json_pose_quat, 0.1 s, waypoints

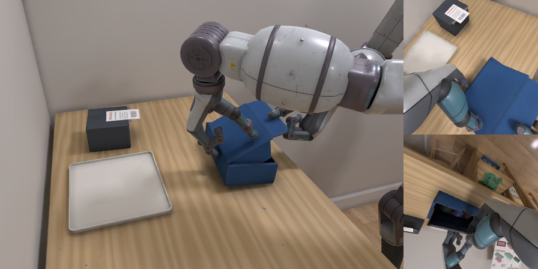R 598 -108 924, 99 -3 13, 14 31 -94, 0, tips 21 47 153, 26 66 154, 9 54 87. L 717 -96 890, -62 20 -76, -63 44 63, 62, tips 22 -2 153, 21 -115 155, 8 -54 93. Base. Camera 1017 542 1321, -29 -81 -50, -94 33 1
{"right": {"position": [0.598, -0.108, 0.924], "rotation": [0.604, -0.375, 0.540, -0.450], "gripper": 0.000, "thumb": [0.021, 0.047, 0.153], "index": [0.026, 0.066, 0.154], "middle": [0.009, 0.054, 0.087]}, "left": {"position": [0.717, -0.096, 0.890], "rotation": [0.237, 0.462, -0.816, -0.255], "gripper": 0.062, "thumb": [0.022, -0.002, 0.153], "index": [0.021, -0.115, 0.155], "middle": [0.008, -0.054, 0.093]}, "base": [0.000, 0.000, 0.000]}

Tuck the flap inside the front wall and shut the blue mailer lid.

{"right": {"position": [0.604, -0.107, 0.912], "rotation": [0.646, -0.343, 0.485, -0.479], "thumb": [0.024, 0.071, 0.144], "index": [0.029, 0.045, 0.145], "middle": [0.009, 0.054, 0.083]}, "left": {"position": [0.717, -0.096, 0.889], "rotation": [0.237, 0.461, -0.816, -0.258], "gripper": 0.061, "index": [0.021, -0.113, 0.155], "middle": [0.008, -0.055, 0.093]}}
